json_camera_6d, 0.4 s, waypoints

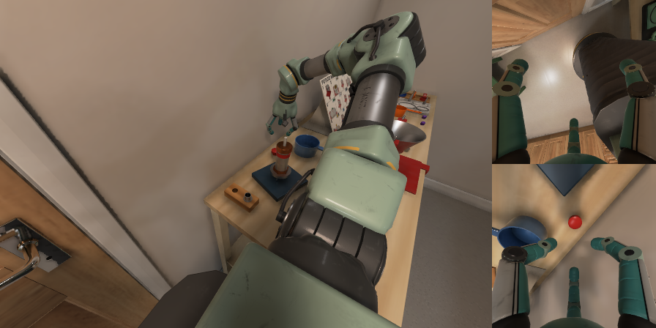R 144 -148 788, 0 56 83, -79 -51 33, 60, tips 0 -38 147, 33 19 147, -33 19 147. L -294 292 165, 0 75 66, 52 -56 64, 142, tips 0 82 147, 71 -41 147, -71 -41 147. Base. Head -59 41. Camera 550, 0 -75 -66
{"right": {"position": [0.144, -0.148, 0.788], "rotation": [-0.607, 0.659, -0.444, -0.794, -0.507, 0.335], "gripper": 0.060, "thumb": [0.000, -0.038, 0.147], "index": [0.033, 0.019, 0.147], "middle": [-0.033, 0.019, 0.147]}, "left": {"position": [-0.294, 0.292, 0.165], "rotation": [-0.853, -0.342, 0.393, 0.522, -0.560, 0.644], "gripper": 0.142, "thumb": [0.000, 0.082, 0.147], "index": [0.071, -0.041, 0.147], "middle": [-0.071, -0.041, 0.147]}, "base": [0.000, 0.000, 0.000], "head": [-1.022, 0.715]}

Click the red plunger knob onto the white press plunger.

{"right": {"position": [0.143, -0.093, 0.848], "rotation": [-0.679, 0.499, -0.539, -0.733, -0.507, 0.454], "gripper": 0.060, "thumb": [0.000, -0.038, 0.147], "index": [0.032, 0.019, 0.147], "middle": [-0.032, 0.019, 0.147]}, "left": {"position": [-0.294, 0.292, 0.166], "rotation": [-0.853, -0.343, 0.393, 0.522, -0.559, 0.644], "gripper": 0.142, "thumb": [0.000, 0.082, 0.147], "index": [0.071, -0.041, 0.147], "middle": [-0.071, -0.041, 0.147]}, "base": [0.000, 0.000, 0.000], "head": [-1.022, 0.715]}
